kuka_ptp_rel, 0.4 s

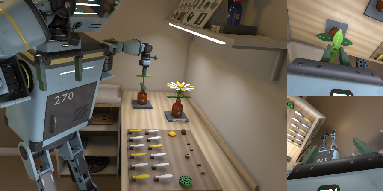R joints 129 46 -65 118 128 -116 85, 303 -206 519, 0 0 -100, 0 -100 0, 110. L joints 102 132 -91 68 93 -88 -20, -65 807 256, -1 -1 -100, 69 -72 0, 26. Torso joints 484. Base. Camera 828 -592 733, -50 79 -36, 83 56 7

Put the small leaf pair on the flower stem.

L: PTP_REL {A1 0.26, A2 -0.01, A3 -0.45, A4 0.06, A5 -0.07, A6 0.30, A7 0.05}
L: GRIP(15.4)
